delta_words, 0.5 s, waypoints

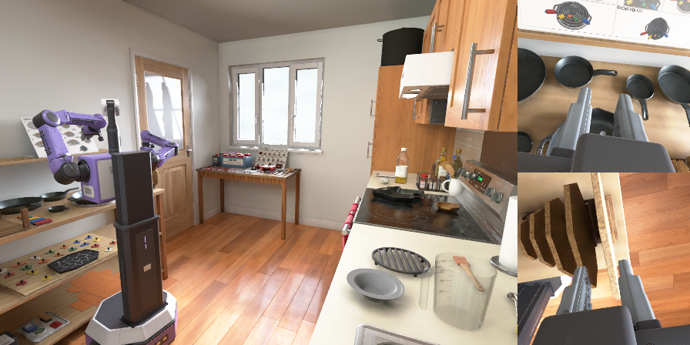R -917 340 2279, 0 100 0, 43 1 90, 30. L -1155 122 1869, -73 53 44, 52 0 86, 26. Base. Camera 574, 0 19 98, 100 0 0

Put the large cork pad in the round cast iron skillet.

R right 3 down 34 away 7 tipaway 1 L right 0 B500500500
